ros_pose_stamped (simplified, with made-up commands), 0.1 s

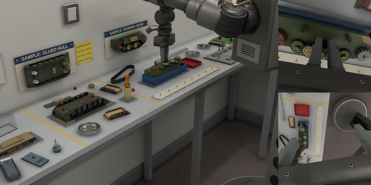R 457 -77 507, 0 0 -100, -79 -61 0, 110. L 519 246 95, 0 0 -100, 33 -95 0, 12. Base. Camera -904 1157 694, 80 -43 -42, -48 -88 -2
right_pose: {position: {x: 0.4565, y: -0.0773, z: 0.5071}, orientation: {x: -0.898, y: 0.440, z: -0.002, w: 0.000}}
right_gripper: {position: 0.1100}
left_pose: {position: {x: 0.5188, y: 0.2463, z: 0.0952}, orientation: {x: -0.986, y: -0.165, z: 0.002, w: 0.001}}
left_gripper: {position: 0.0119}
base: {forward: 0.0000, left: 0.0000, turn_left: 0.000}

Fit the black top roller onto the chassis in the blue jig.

right_pose: {position: {x: 0.4568, y: -0.0770, z: 0.5070}, orientation: {x: -0.898, y: 0.440, z: -0.002, w: 0.000}}
left_pose: {position: {x: 0.5189, y: 0.2464, z: 0.0850}, orientation: {x: -0.986, y: -0.165, z: 0.002, w: 0.001}}
left_gripper: {position: 0.0082}
